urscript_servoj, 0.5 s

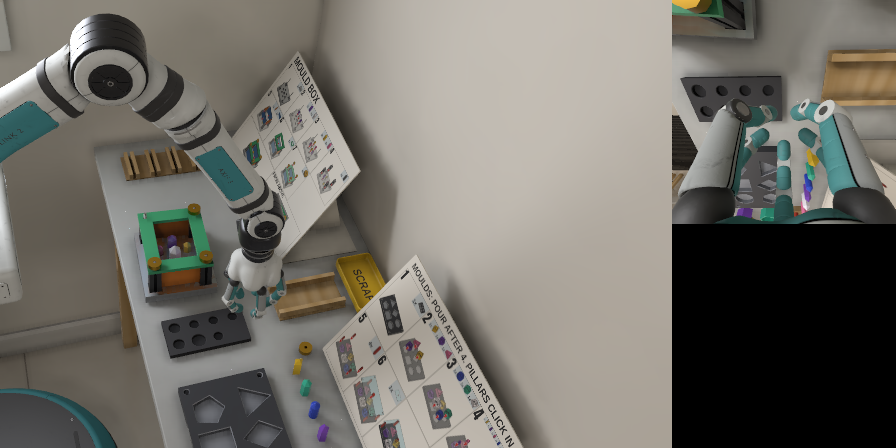R joints 9 45 104 0 31 47, 573 -78 91, 0 0 -100, 56 -83 0, 38, tips 0 -27 147, 26 -9 147, 16 22 147, -16 22 147, -26 -8 146. Torso joints 780. Base. Camera 204 -952 1335, 36 60 -72, 92 -36 15
servoj([0.1535, 0.7830, 1.8177, 0.0029, 0.5426, 0.8161])
rq_move(193)
set_thumb([0.000, -0.027, 0.147])
set_index([0.026, -0.009, 0.147])
set_middle([0.016, 0.022, 0.147])
set_ring([-0.016, 0.022, 0.147])
set_little([-0.026, -0.008, 0.146])
set_torso([0.780])
set_base([0.000, 0.000, 0.0000])

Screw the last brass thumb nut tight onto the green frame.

servoj([0.2395, 0.9872, 1.4617, 0.0079, 0.6917, -0.1264])
rq_move(194)
set_thumb([0.000, -0.028, 0.146])
set_middle([0.016, 0.021, 0.146])
set_ring([-0.016, 0.022, 0.146])
set_little([-0.027, -0.008, 0.146])
set_base([0.000, 0.000, -0.0001])
